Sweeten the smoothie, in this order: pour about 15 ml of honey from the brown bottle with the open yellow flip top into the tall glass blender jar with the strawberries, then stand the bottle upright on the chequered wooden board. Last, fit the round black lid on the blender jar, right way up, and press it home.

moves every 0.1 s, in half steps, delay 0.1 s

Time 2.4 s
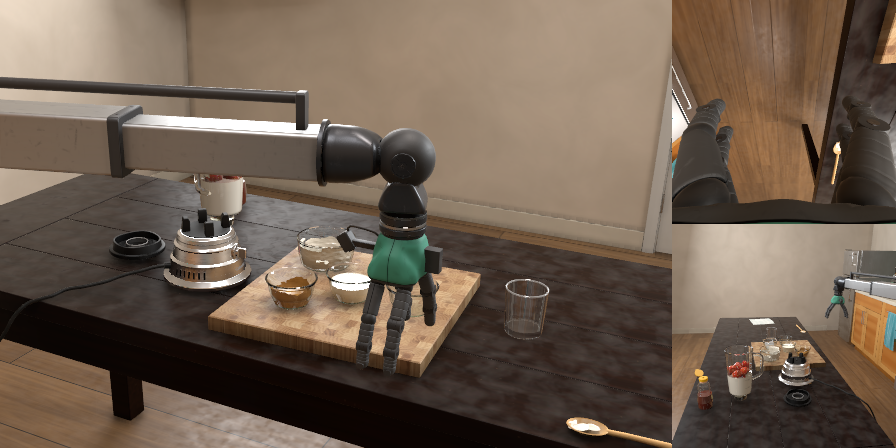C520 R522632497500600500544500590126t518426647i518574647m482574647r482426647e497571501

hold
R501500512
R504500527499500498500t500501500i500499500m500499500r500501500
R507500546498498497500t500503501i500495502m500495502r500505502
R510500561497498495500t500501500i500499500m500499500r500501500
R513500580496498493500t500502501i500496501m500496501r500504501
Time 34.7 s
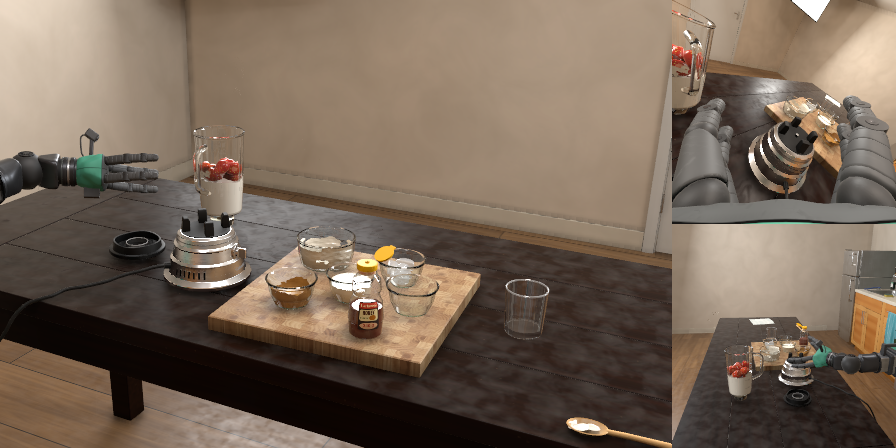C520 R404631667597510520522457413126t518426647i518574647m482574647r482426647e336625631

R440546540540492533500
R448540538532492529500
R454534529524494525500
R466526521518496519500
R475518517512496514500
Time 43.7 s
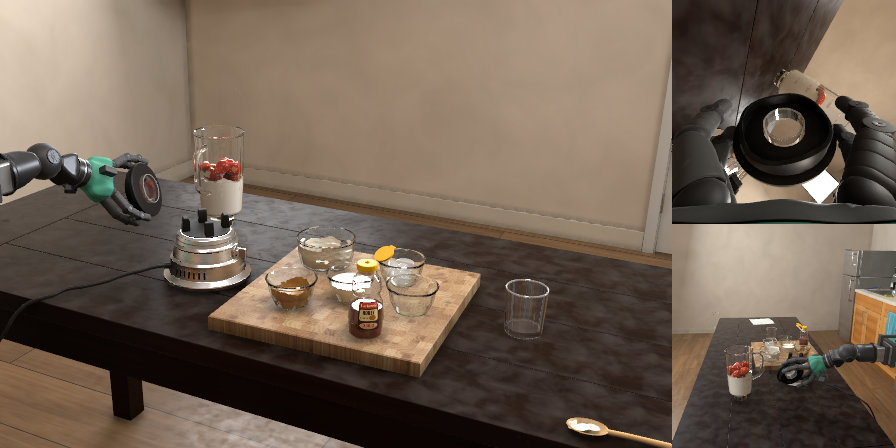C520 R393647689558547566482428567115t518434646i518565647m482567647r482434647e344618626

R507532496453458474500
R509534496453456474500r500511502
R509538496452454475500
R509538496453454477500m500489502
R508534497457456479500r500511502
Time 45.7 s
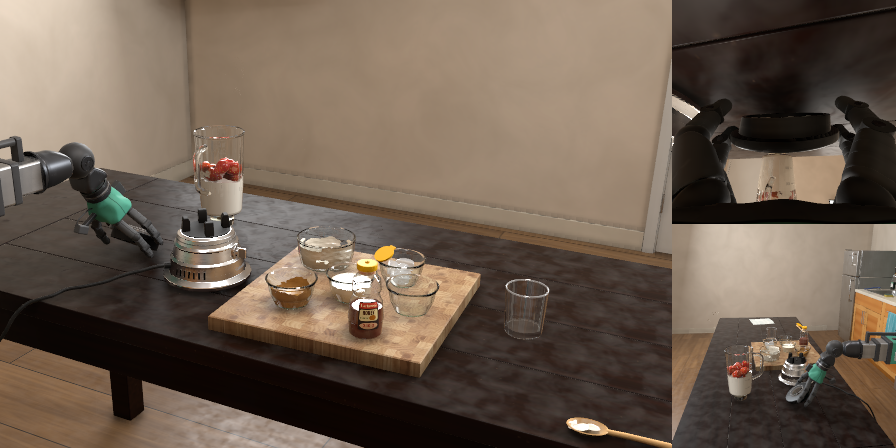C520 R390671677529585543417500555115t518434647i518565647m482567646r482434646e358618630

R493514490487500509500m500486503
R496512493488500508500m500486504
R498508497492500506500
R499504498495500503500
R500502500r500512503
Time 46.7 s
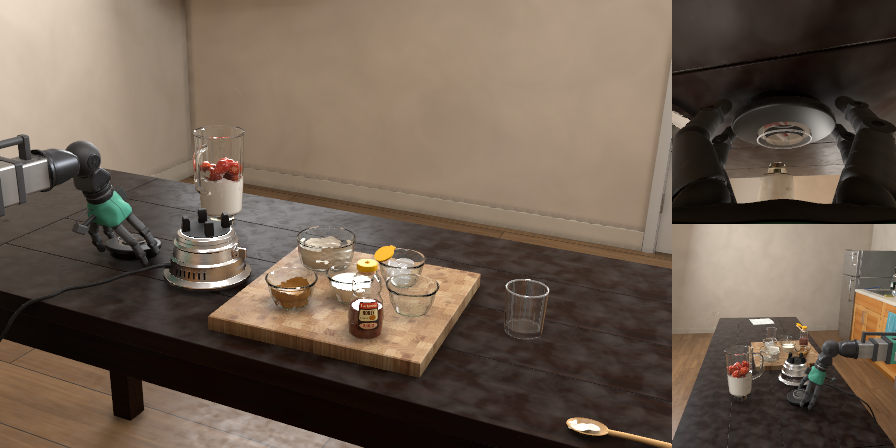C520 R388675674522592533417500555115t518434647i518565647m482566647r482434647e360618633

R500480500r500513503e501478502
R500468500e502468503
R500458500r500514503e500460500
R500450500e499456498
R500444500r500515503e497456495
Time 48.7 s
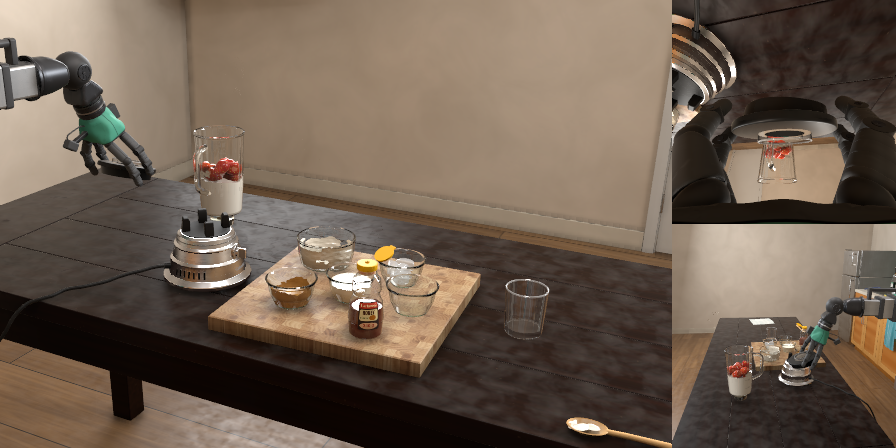C520 R388629674523591534417500555115t518434647i518565647m482566646r482434646e360574632

R500468500m500485503e504466507
R500484500498500501500e502482503
Rm500484503r500515503
hold
hold
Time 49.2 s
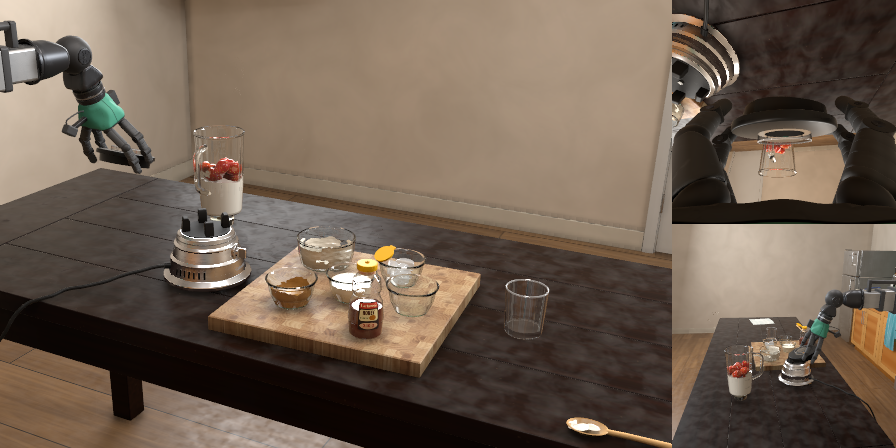C520 R388623674522592533417500555115t518434647i518565647m482566646r482434646e360567633

hold
R504498509503502501500
R506496520506502501500
R515492529509502499500
R521490534511504498500
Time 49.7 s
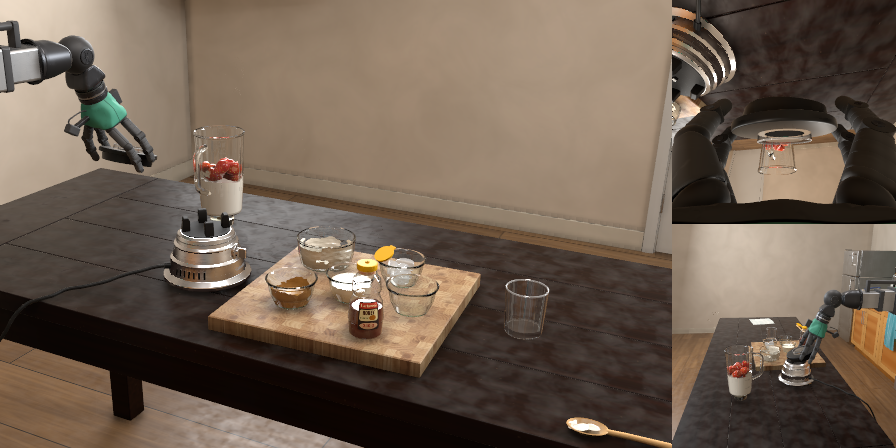C520 R389623677522591535417498556115t518434647i518565647m482566646r482434646e361567634

R531488539511504495500
R538484552514502493500m500484503
R542482558516502492500
R549478561517502489500
R552474569518500488500
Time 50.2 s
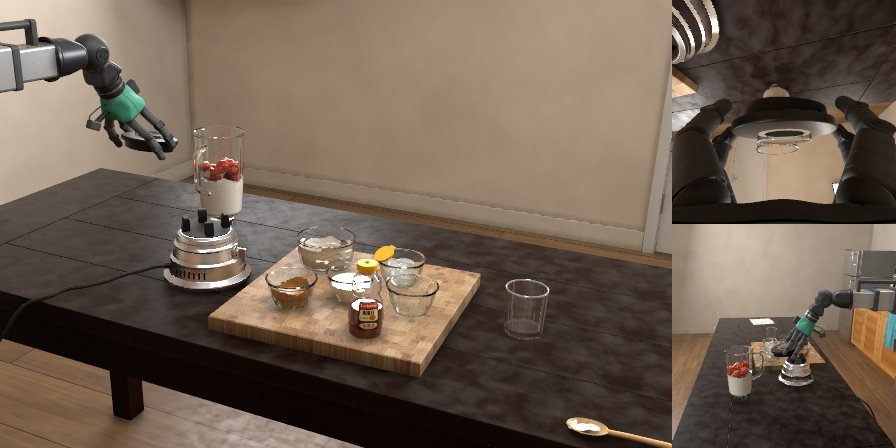C520 R398619689528585545419496558115t518434647i518565647m482566646r482434646e367567641

R550476570517498489500
R551480567513498491500m500483503
R554482565512500492500r500516503
R558484567509500492500
R558488567505500494500
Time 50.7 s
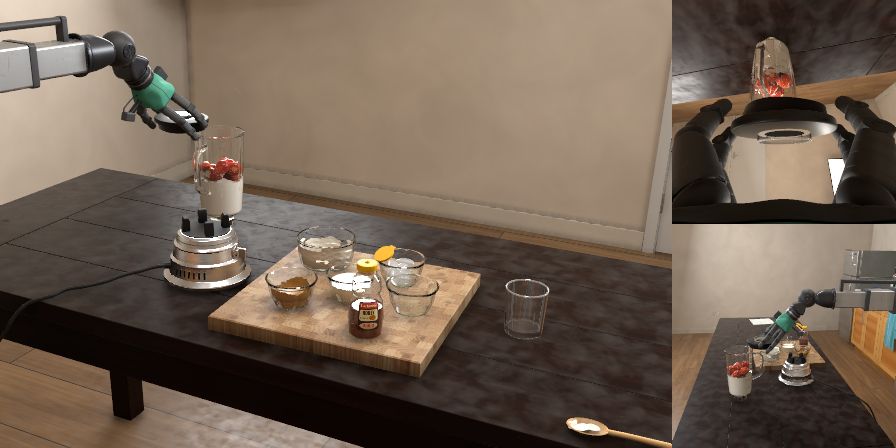C520 R414613711535575556418496557115t518434647i518565647m482566647r482434646e377567654

R555494559503502498500
R549500547500504500500
R539502536498504501500
R535502527497504499500
R528500520
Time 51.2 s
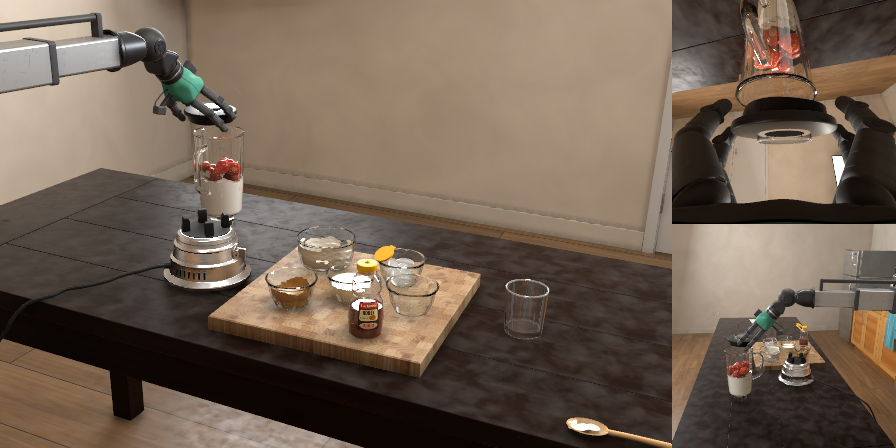C520 R427612725538574556419496559115t518434647i518565647m482566647r482434646e389567669

R516502513498502501500
R508502504498502501500
hold
hold
Rr500517503
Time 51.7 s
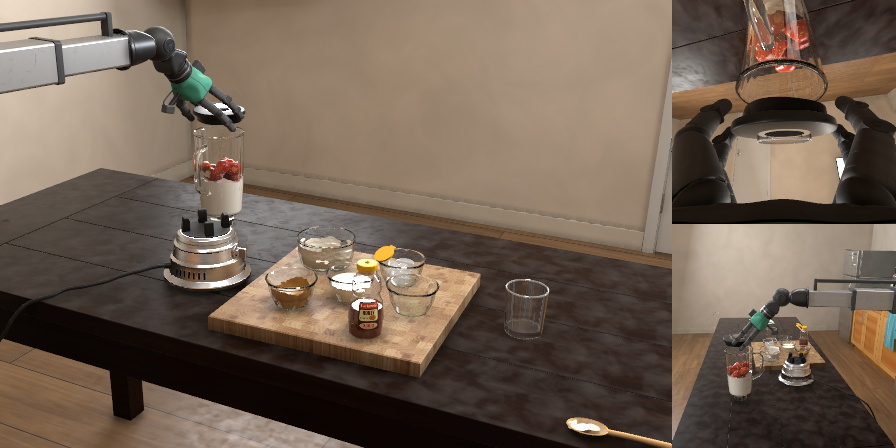C520 R431613727538574555420497560115t518434647i518565647m482566647r482434646e393567673

hold
hold
hold
R498500497
R498496497501498497500
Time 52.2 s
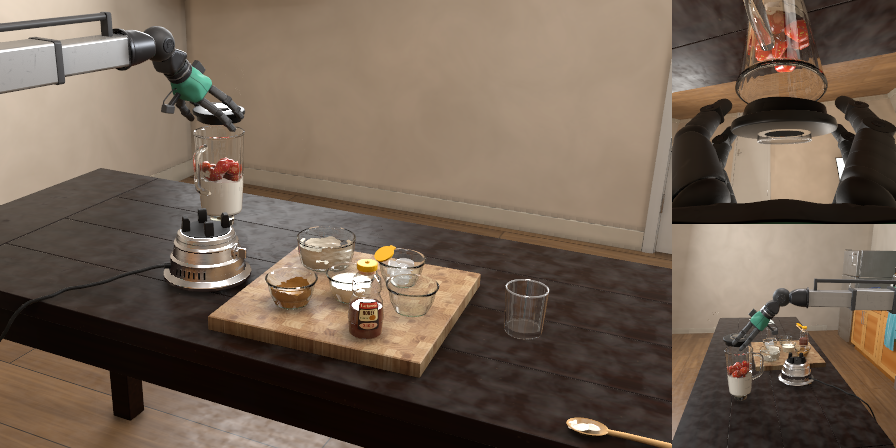C520 R431613727538574555420497560115t518434647i518565647m482566647r482434646e393567673

R498496497
hold
hold
hold
R500506500
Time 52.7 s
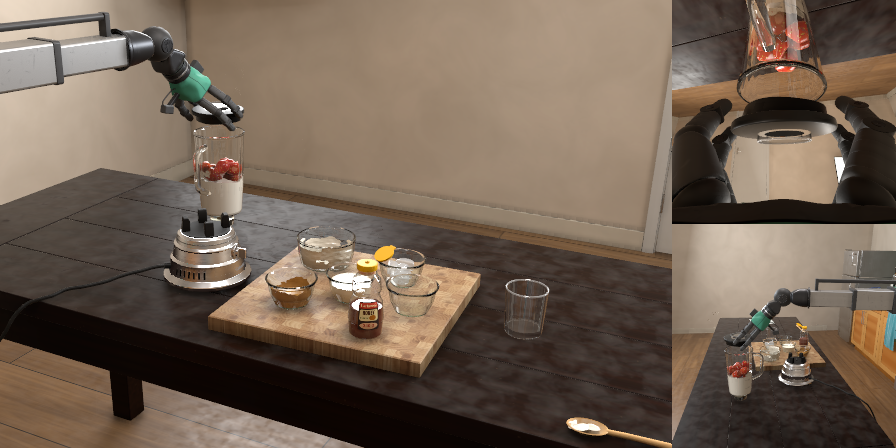C520 R430612726539574555420498559115t518434647i518565647m482566647r482434646e392567672

R500518500e501518502
R500534500e501532502
R500544500e501542502
R500544500e500544500
R500534500m500482502e500534500
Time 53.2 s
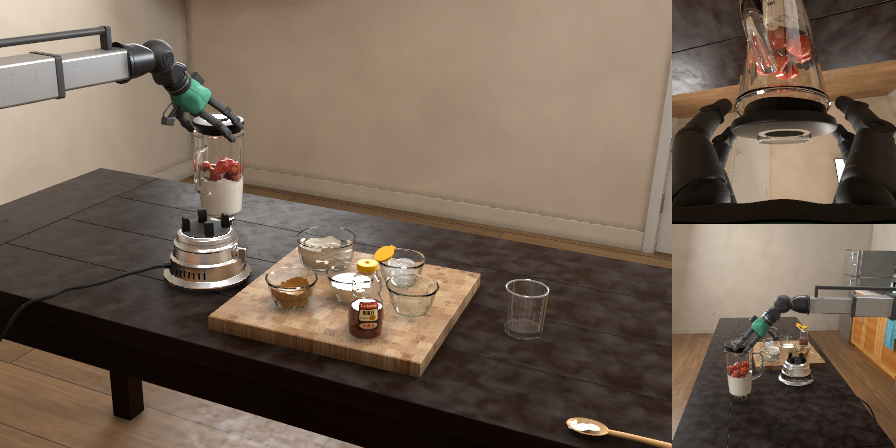C520 R430620726539574555420498559115t518434647i518565647m482566647r482434646e392573672

R500518500r500518503e500518500
hold
Rm500483503
hold
hold
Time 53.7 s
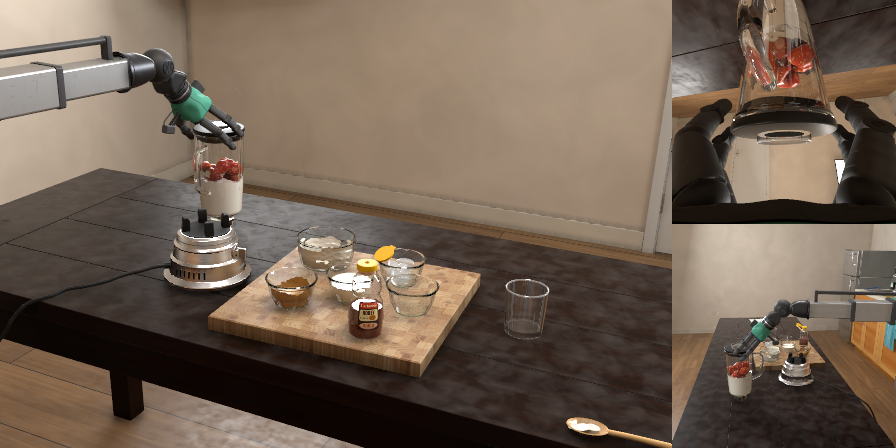C520 R431623726539574555420498559115t518434647i518565647m482566646r482434646e392578672

Rt500494500i500507500m500489505r500511505
Rt500492500i500509500m500493506r500508506
Rm500494505r500507505
Rm500495504r500506504
Rm500497502r500505502
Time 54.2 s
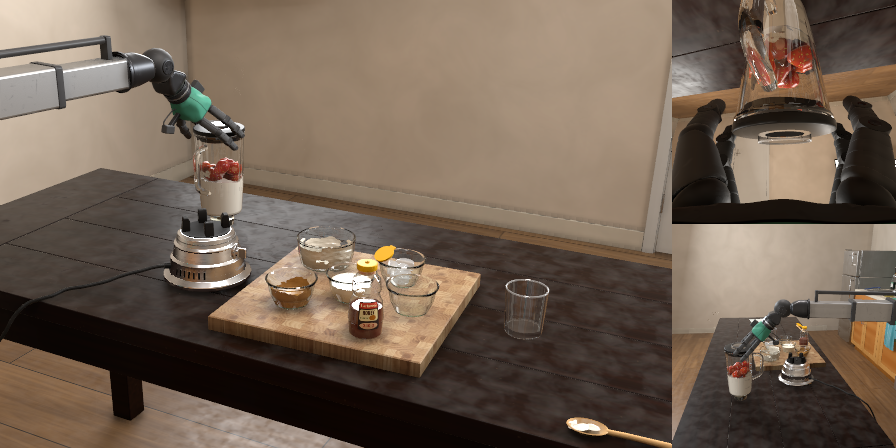C520 R431623726539574555420498560126t518426646i518574646m482566650r482433649e392578672

R499500503m500499501r500504502
Rm500500499r500503501
Rm500501499r500502501
Rm500502499r500502500
Rm500503499r500501500
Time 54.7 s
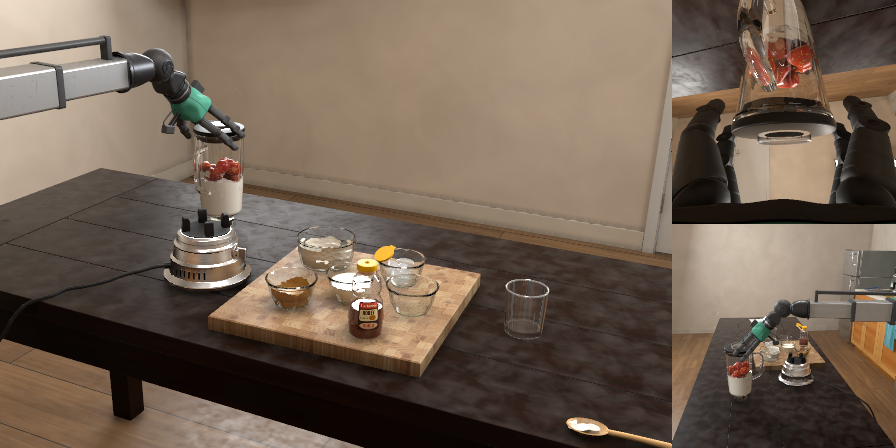C520 R430623726539574555420498560126t518426646i518574647m482568649r482431649e392578672

Rm500503498r500500499
Rm500504498r500499499
Rm500504498r500499499
Rr500498499
Rr500497499
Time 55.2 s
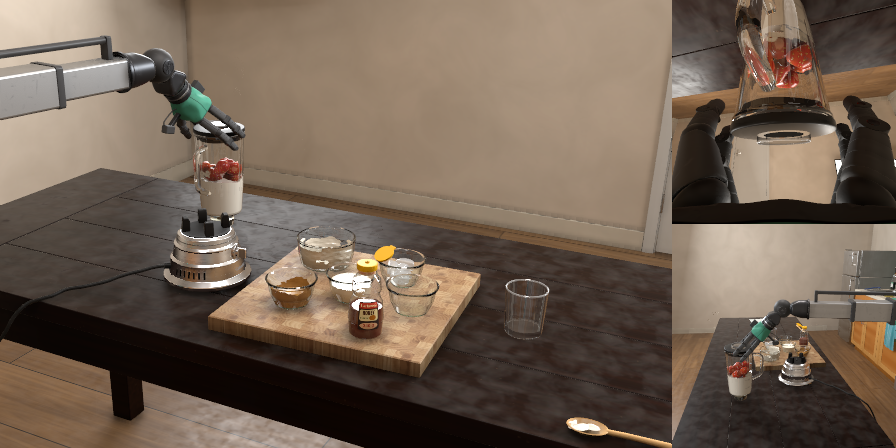C520 R430623727539574555420498559126t518426646i518574647m482573647r482429648e392578672

R500498500r500497499
R500486500e500486500
R500470500e500470500
R499456498e498460497
R499446498e497456495
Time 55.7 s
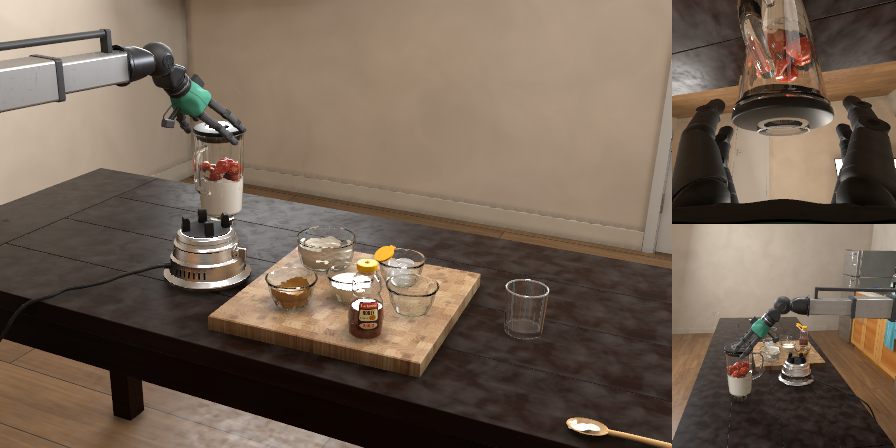C520 R430620727539574555420498559126t518426646i518574647m482574647r482427647e392575672

R500444500e497456495
R500448500e499458498
R500452500e500458500
R500456500e502458503
R500468500e504462507
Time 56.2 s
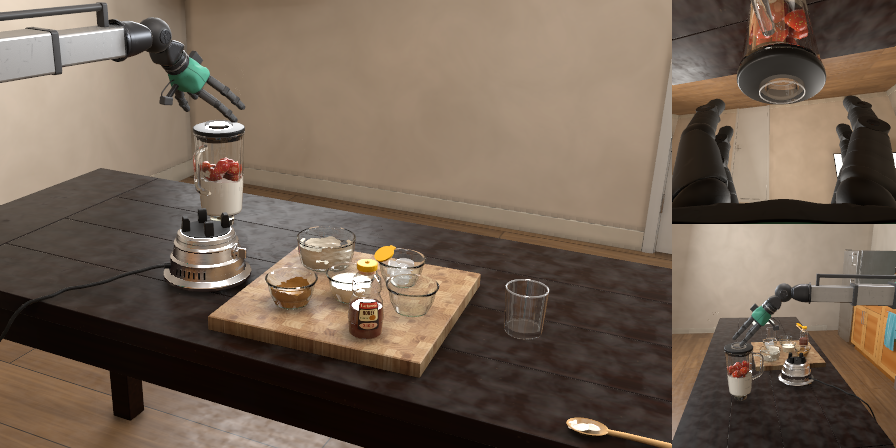C520 R430606726539573556420498559126t518426646i518574647m482574647r482427647e392562671

hold
hold
R501502502t500501500i500499500m500499500
R501504502498500501500t500502501i500497501m500498501r500502501
R502504503497500502500t500506502i500491503m500492503r500508503
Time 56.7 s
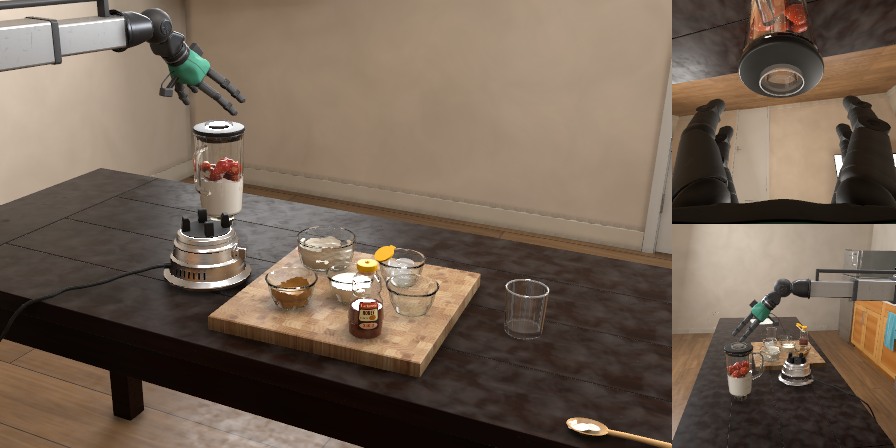C520 R430603727539574555420498559126t518426647i518574647m482573647r482427647e392557672

R506508505495500503500t500505500i500495500m500496500r500507500
R505510511493498504500t500507499i500493499m500493499r500509499
R506512513492498506500t500509499i500493498m500493498r500506498
R508514512490500507500t500509500i500491499m500491499r500508499
R513516508487500506500t500508499i500490499m500490499r500509499
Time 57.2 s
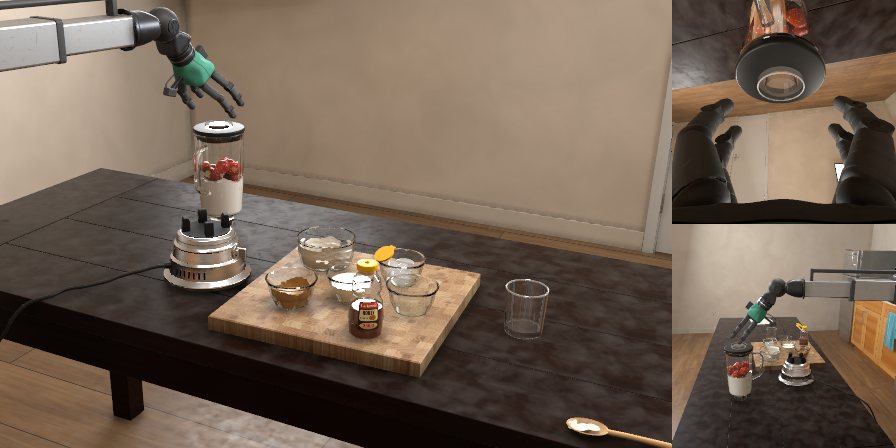C520 R432606729535579551419498559108t518438647i518562647m482562647r482438647e395557676

R511516512487498506500t500506500i500493500m500489500r500506500
R507516514488498508500t500506500i500495500m500496500r500504500
R505514511488498508500t500506500i500494500m500495500r500505500
R506512508490498507500t500506500m500496500
R507510507492500506500t500501500i500496500r500504500
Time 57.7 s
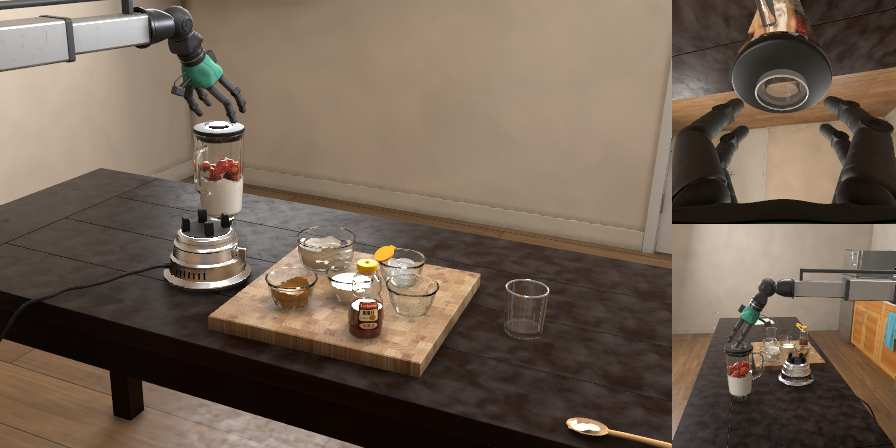C520 R434610731530585543419500558089t518447647i518553646m482552647r482447647e401557685

R503508505493500504500t500501500r500503500
R503504505t500499500r500501500
Rt500502500i500493500m500493500r500506500
Ri500499500m500499500r500501500
Rt500504500i500495500m500495500r500506500
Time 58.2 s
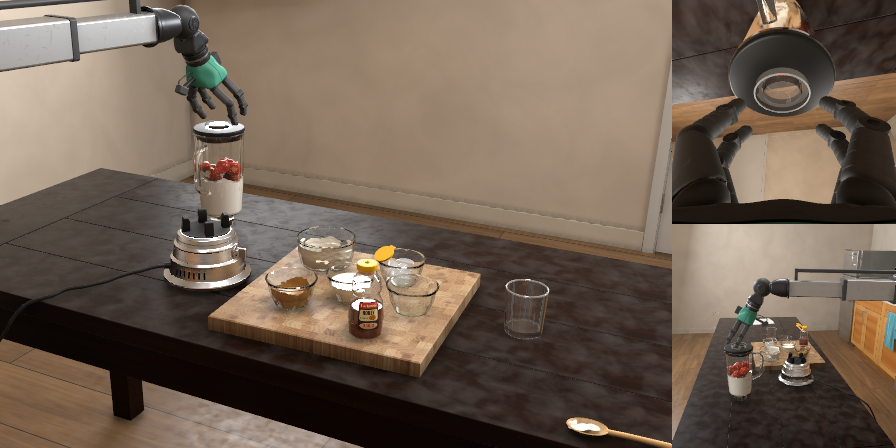C520 R435612733527588539418500558080t518450647i518546646m482546647r482453647e404557689

Rt500501500i500503500m500503500r500498500
R499500498
R499502498t500499500
hold
R500504500
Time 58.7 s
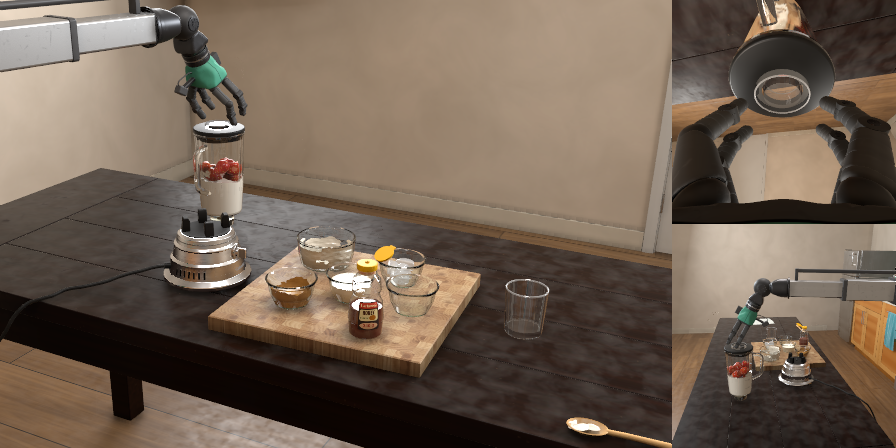C520 R435612732527588539418500558080t518452647i518548646m482548647r482452647e404558688

R500506500
R500508500
R501508502
R500508500
R500508500
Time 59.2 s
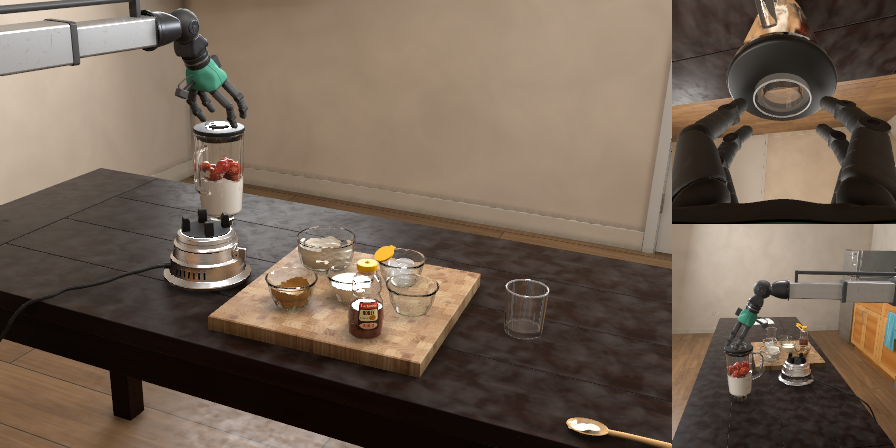C520 R435614733527588539418500558080t518452647i518548646m482548647r482452647e404559688

R500508500
R500510500
R501502502500500500500
R502502503
Ri500501502
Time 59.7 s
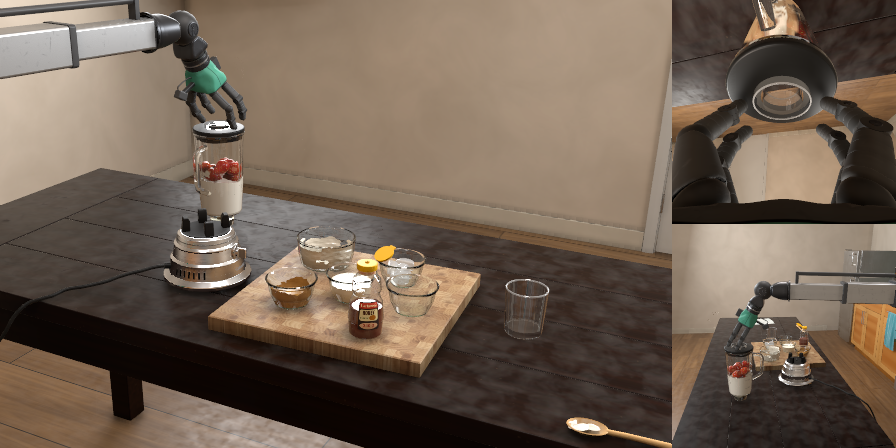C520 R435614733527588539419499558081t517451646i518548646m482548647r482452647e404561688

hold
Rt502500500
hold
R503502501501500497500
R500500500502500496500i500502501m500501500r500499500
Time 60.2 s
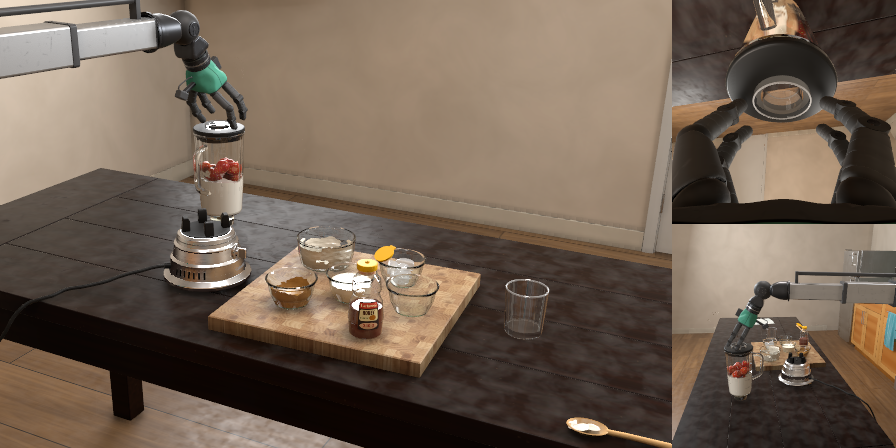C520 R435614733527588540418499558081t518451646i518548646m482548647r482452647e404560688

R502494499505502494500t501498501i500502501m500502500
R499486503512502492500m500501500
R496480501515500490500t500495500i500505500m500505500r500495500
R494478492514500488500t499499500i500501500m500501500r500498500
R494474487517500486500t499494499i500506499m500507500r500493500
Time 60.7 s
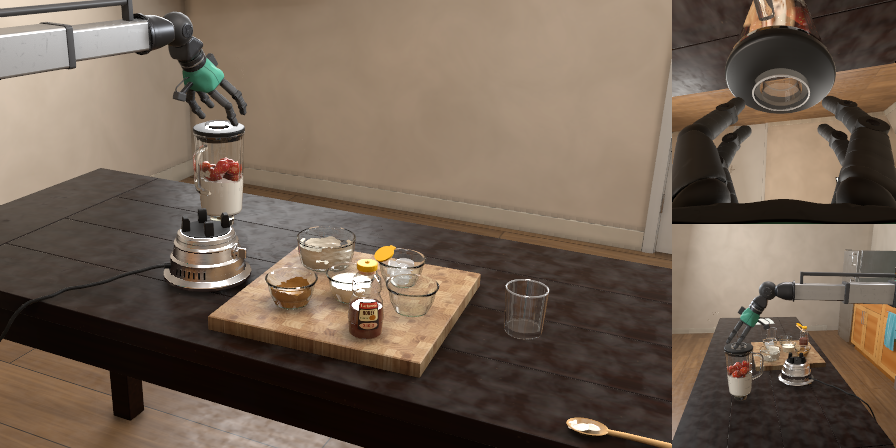C520 R434611732532582547418499558088t519448647i518552647m482551647r482449647e401561684

R492468484520500484500t499498500i500500499m500501500r500499500
R480464477522498485500t500492500i500508500m500508500r500492500
R474466469520498487500t500496500i500502500m500502500r500498500
R474470458515500487500t500494500i500508500m500508500r500492500
R469476451512500489500i500503500m500503500r500497500
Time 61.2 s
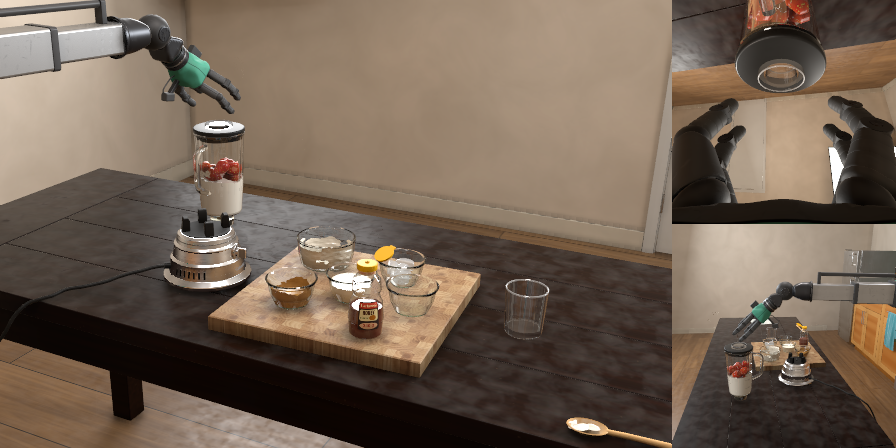C520 R430602726542568561418499557100t518441647i518557647m482557647r482443647e391560670

R462482448510500493500t500494500i500508500m500508500r500492500
R460488445507500496500t500495500i500504500m500504500r500496500
R460490445505500497500t500494500i500507500m500507500r500493500
R464490447505500497500t500495500
R466496450t500494500i500507500m500507500r500493500
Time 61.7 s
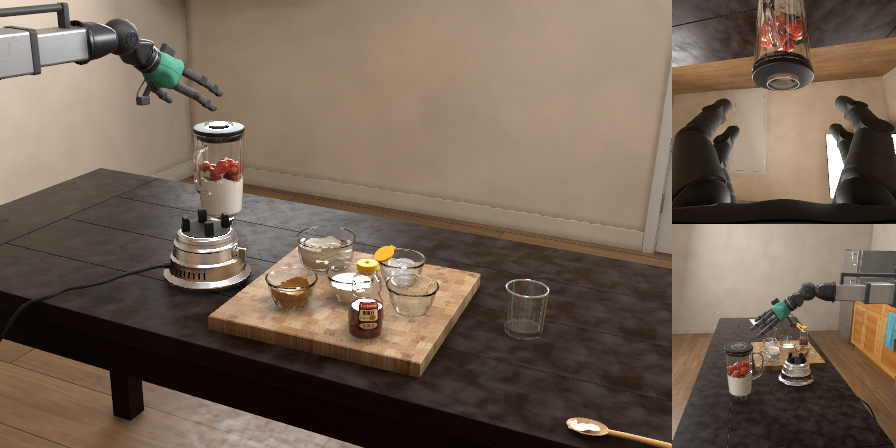C520 R420597711545560566418500557119t518432647i518567647m482567647r482433647e379560652

R469500454t500495500i500506500m500506500r500494500
R471502461
R478498471501498497500
R484498480
R488500482500500500500
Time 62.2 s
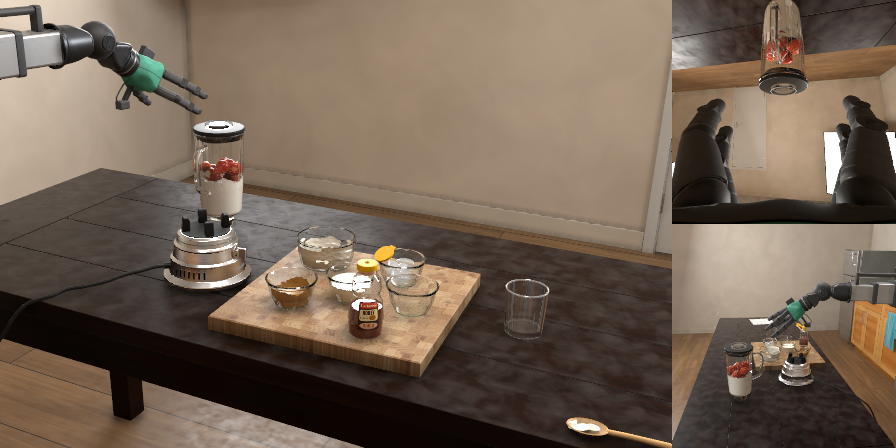C520 R413597701546559566417500556126t518426647i518574647m482574647r482426647e370560640

R492502488
hold
hold
hold
hold
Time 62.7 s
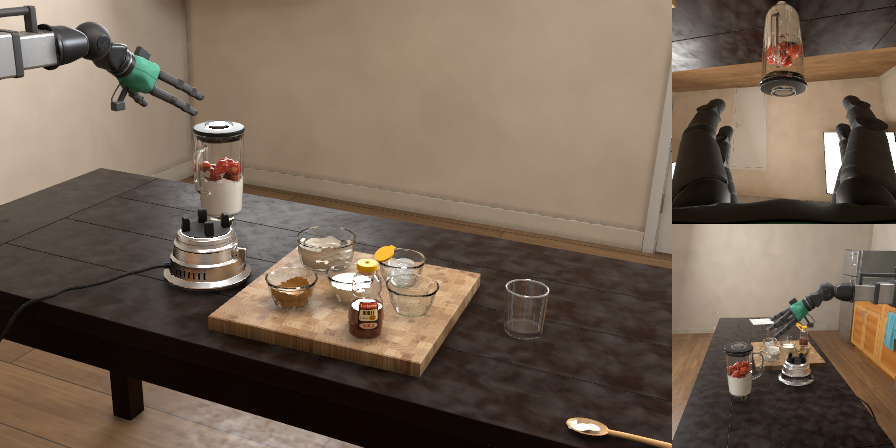C520 R411597698546559566417500556126t518426647i518574647m482574647r482426647e369560637

R500500500
hold
hold
hold
hold
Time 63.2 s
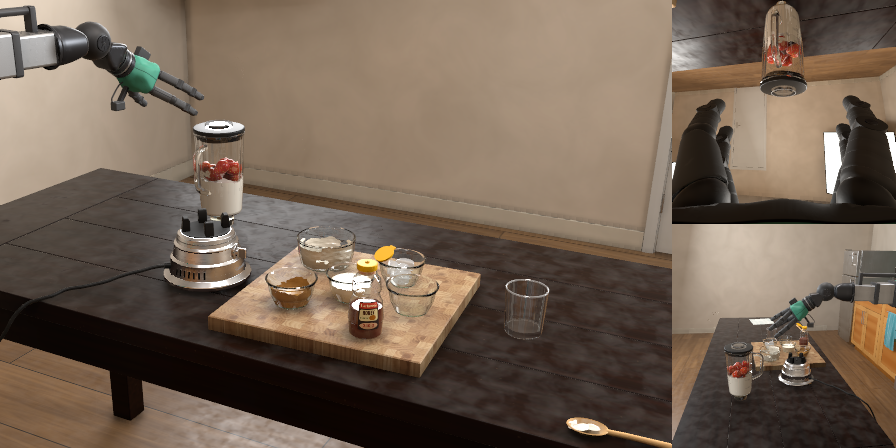C520 R411597698546559566417500556126t518426647i518574647m482574647r482426647e369560637

hold
hold
hold
hold
hold
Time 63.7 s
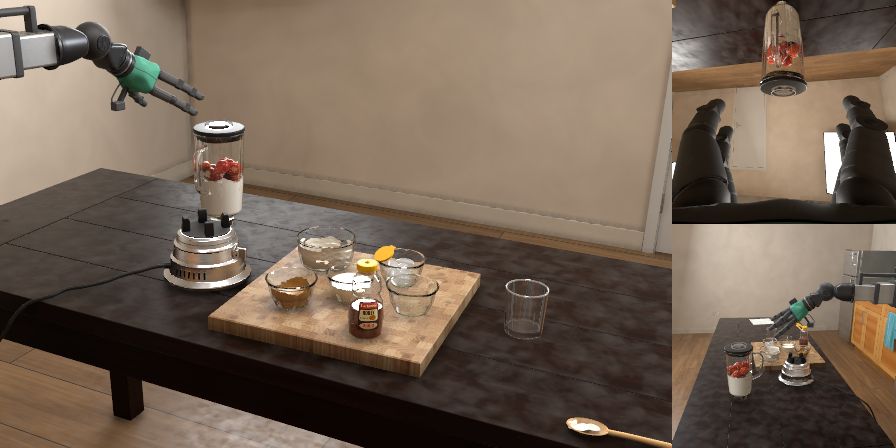C520 R411597698546559566417500556126t518426647i518574647m482574647r482426647e369560637

hold
hold
hold
hold
hold
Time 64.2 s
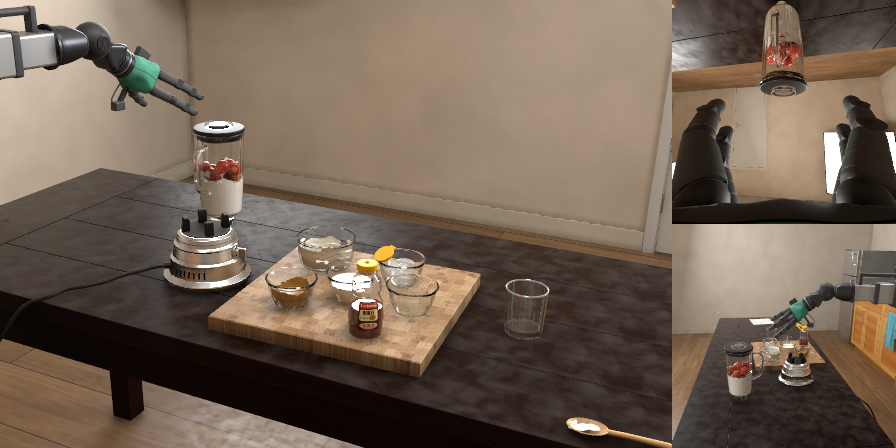C520 R411597698546559566417500556126t518426647i518574647m482574647r482426647e369560637

done
